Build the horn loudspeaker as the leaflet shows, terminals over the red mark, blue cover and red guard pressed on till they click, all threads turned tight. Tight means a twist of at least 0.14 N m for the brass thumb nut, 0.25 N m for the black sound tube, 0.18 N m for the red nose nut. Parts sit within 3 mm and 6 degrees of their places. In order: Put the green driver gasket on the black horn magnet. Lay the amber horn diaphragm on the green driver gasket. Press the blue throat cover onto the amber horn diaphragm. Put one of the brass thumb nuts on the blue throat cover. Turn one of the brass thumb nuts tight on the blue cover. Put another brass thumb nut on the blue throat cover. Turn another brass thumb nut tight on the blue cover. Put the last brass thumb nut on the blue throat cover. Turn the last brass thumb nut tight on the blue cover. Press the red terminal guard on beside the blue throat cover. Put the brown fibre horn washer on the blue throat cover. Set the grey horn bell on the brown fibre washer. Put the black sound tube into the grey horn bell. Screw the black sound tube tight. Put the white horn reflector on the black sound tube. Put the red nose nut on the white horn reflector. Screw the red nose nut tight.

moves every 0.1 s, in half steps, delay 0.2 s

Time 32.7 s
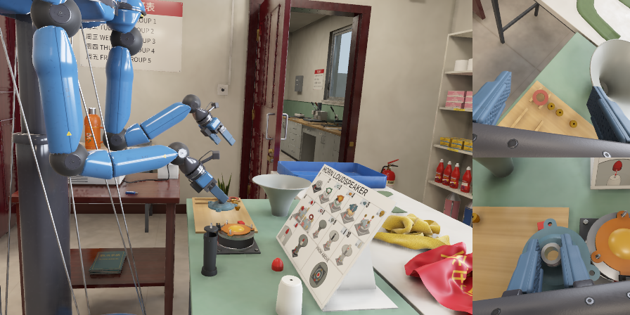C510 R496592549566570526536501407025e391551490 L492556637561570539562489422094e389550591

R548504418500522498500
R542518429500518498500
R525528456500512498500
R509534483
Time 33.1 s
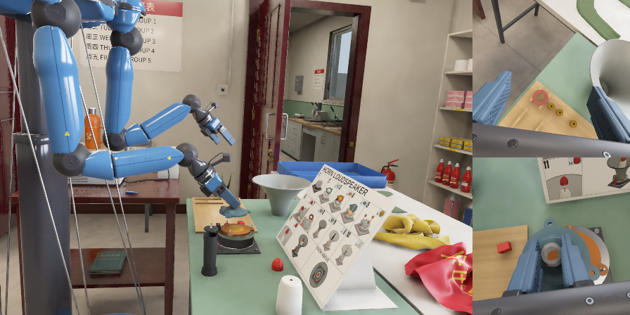C510 R507591531570570516521502402025e392550489 L492556637561570539562489422094e389550591

R501522496498502500500
R500508500
hold
hold
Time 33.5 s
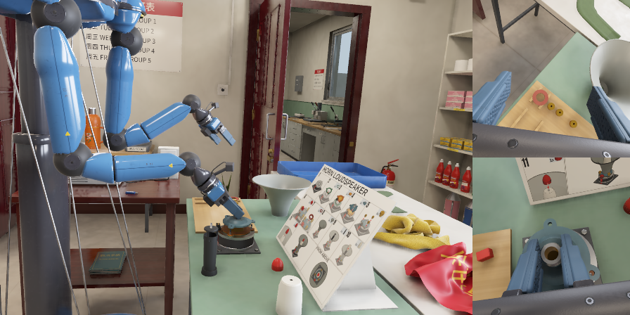C510 R509597526571569513517501401025e393550490 L492556637561570539562489422094e389550591

hold
R498504500
R496510497
R496512497
R498512500
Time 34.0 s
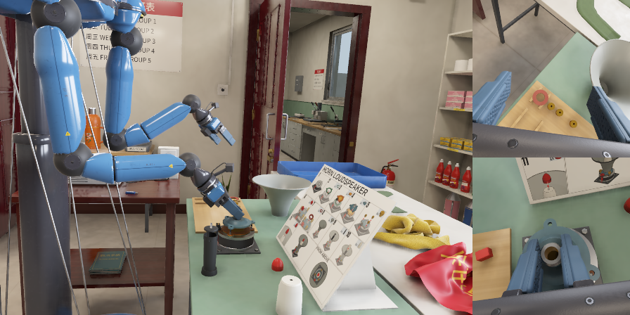C510 R509598527571569513517501401025e393550490 L492556637561570539562489422094e389550591

R498516500
R500516500
R500510500
hold
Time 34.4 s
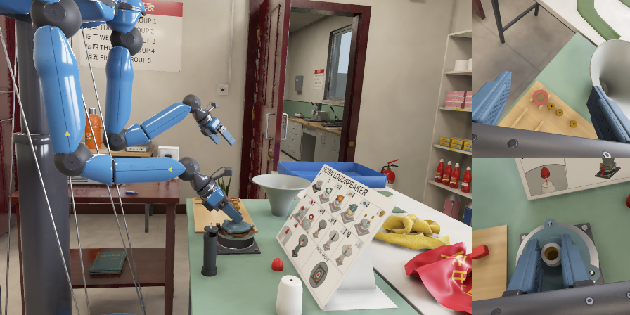C510 R509601526571569513517501401025e393550490 L492556637561570539562489422094e389550591

hold
R498508500
R500514500
R500520500
R498526500
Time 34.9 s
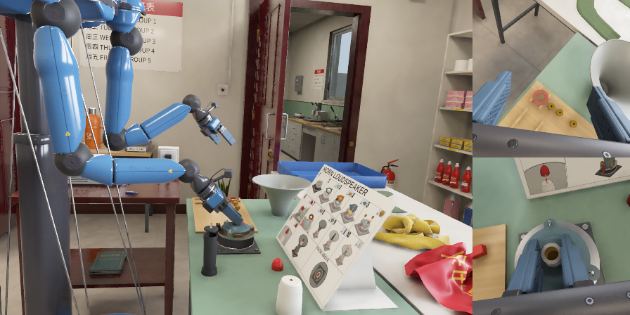C510 R509602526571569513517501401025e394550490 L492555637561569539562489422094e389550591

R498528498
hold
R498526498
hold
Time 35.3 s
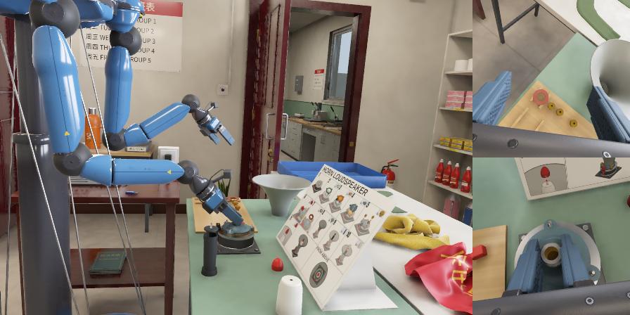C510 R509602527573568513517501401025e394550490 L491555637561569539562489422094e388550591

hold
R498518498
R498510500
R498502500
R498496500
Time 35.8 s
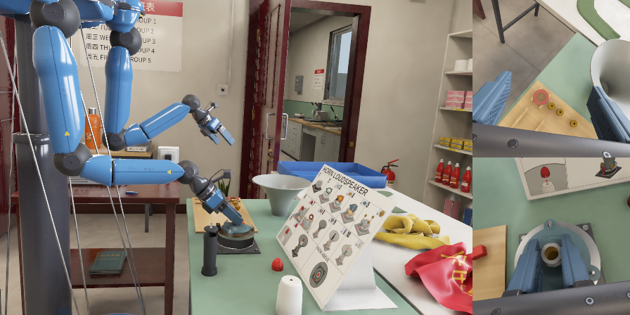C510 R509602527572568513517501401025e393550490 L491556637561569539562489422094e389550591

R498494500
hold
hold
R498496500
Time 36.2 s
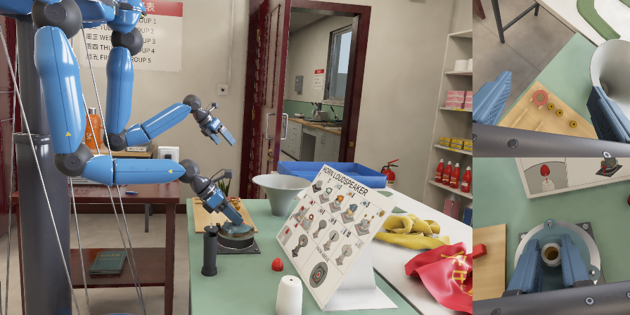C510 R509602527571569513517501401025e393551490 L492556637561570539562489422094e389550591

R498498500
hold
R498500500502500500510
hold
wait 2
